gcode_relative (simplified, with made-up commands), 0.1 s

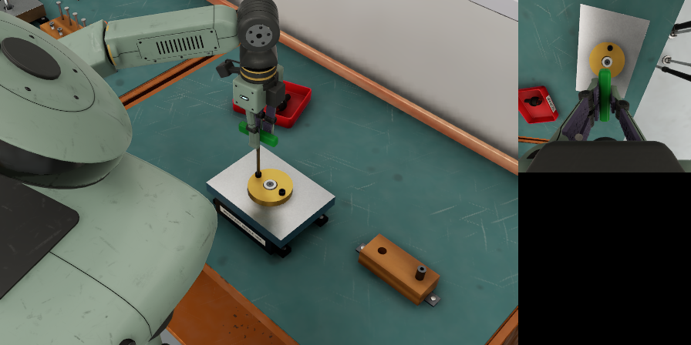R 603 4 194, 0 0 -100, -100 7 0, 14. Base. Camera -151 -450 1006, 60 36 -72, 51 -86 -1

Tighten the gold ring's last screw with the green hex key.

G91 G1 X0.0 Y0.0 Z0.0 A-0.1 B0.3 C-11.7 S0.0
